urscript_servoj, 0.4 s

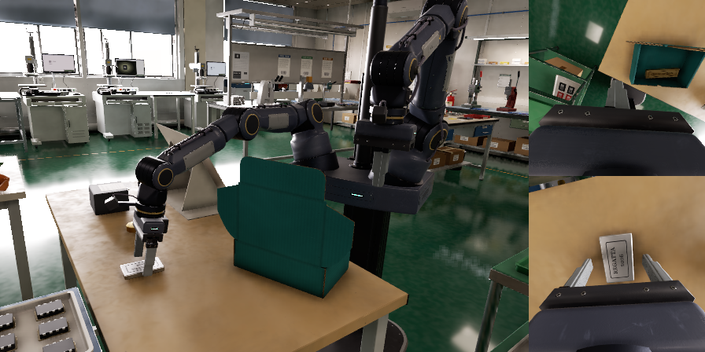R joints 5 87 -17 18 -7 64 24, 732 -276 826, 15 -8 -98, -46 -89 0, 92. L joints -24 31 -25 86 -8 66 6, 507 206 1076, 0 -1 -100, 1 -100 1, 0. Torso joints 579. Base. Camera 1269 408 1290, -81 -52 -28, -55 84 4
servoj([0.0821, 1.5160, -0.2988, 0.3137, -0.1282, 1.1193, 0.4243]) # right
rq_move(42) # right
servoj([-0.4190, 0.5404, -0.4392, 1.5053, -0.1353, 1.1500, 0.1010]) # left
rq_move(255) # left
set_torso([0.579])
set_base([0.000, 0.000, 0.0000])

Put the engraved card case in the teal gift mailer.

servoj([0.0982, 1.5634, -0.2973, 0.2428, -0.1274, 1.1383, 0.4200]) # right
set_base([0.000, 0.000, 0.0002])
